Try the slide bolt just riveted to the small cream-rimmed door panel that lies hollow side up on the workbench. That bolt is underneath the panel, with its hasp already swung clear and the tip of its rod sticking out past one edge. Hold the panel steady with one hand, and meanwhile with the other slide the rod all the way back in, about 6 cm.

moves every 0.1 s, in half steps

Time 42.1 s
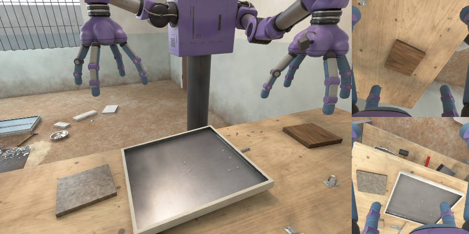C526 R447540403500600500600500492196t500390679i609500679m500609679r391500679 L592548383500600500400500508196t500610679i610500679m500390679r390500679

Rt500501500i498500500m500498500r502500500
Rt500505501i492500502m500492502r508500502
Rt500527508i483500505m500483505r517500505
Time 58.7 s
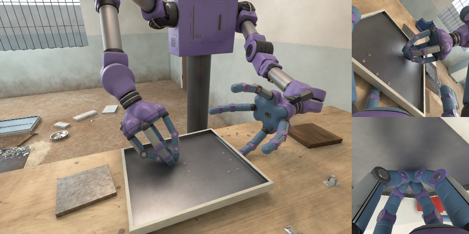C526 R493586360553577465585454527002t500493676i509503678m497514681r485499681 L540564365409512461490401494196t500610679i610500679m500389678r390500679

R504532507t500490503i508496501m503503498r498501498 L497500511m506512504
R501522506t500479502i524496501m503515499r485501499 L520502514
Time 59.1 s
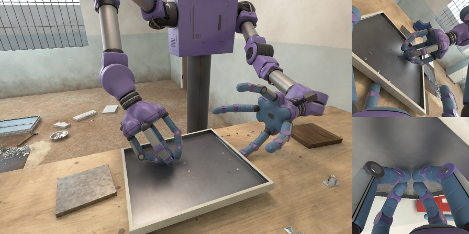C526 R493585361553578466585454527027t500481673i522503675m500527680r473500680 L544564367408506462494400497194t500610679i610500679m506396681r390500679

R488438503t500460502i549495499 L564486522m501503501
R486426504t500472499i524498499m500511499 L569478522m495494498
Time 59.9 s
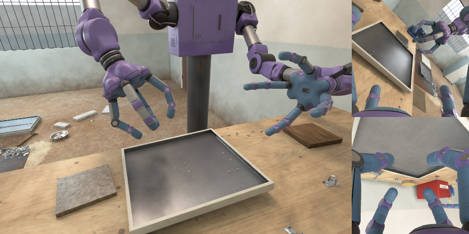C526 R483559365553578467585454527080t500450679i550500679m500549679r450500679 L569546375408504461496400498196t500610679i610500679m500391679r390500679

R490488503 L513474502
L503490501
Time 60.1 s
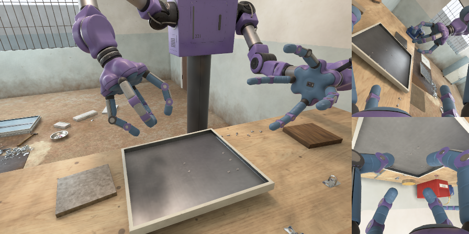C526 R482558365553578467585454527080t500450679i550500679m500549679r450500679 L571543375408504461497400498196t500610679i610500679m500391679r390500679

hold
hold
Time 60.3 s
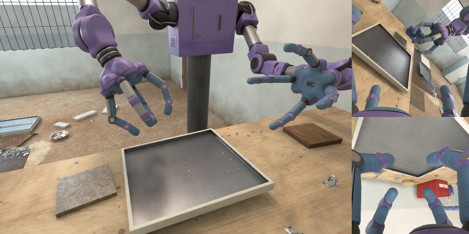C526 R482558365553578467585454527080t500450679i550500679m500549679r450500679 L571543375408504461497400498196t500610679i610500679m500391679r390500679

hold
hold
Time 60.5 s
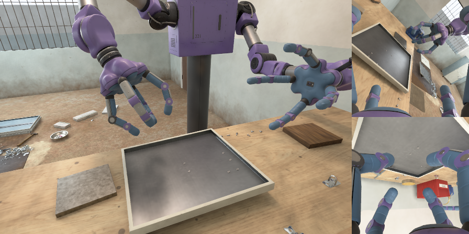C526 R482558365553578467585454527080t500450679i550500679m500549679r450500679 L571543375408503462497400498196t500610679i610500679m500391679r390500679

hold
hold
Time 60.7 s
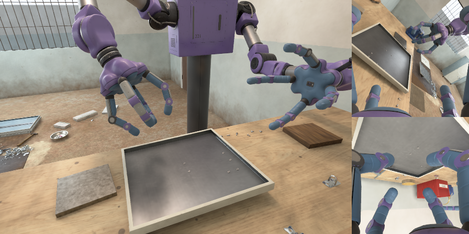C526 R482558365553578467585454527080t500450679i550500679m500549679r450500679 L571543375408503462497400498196t500610679i610500679m500391679r390500679

hold
hold
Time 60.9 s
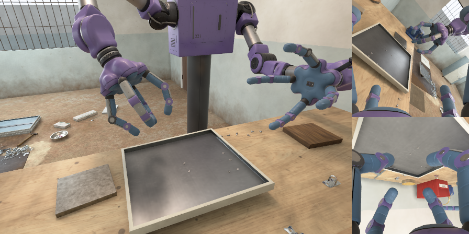C526 R482558365553578467585454527080t500450679i550500679m500549679r450500679 L571543375408503462497400498196t500610679i610500679m500391679r390500679

done
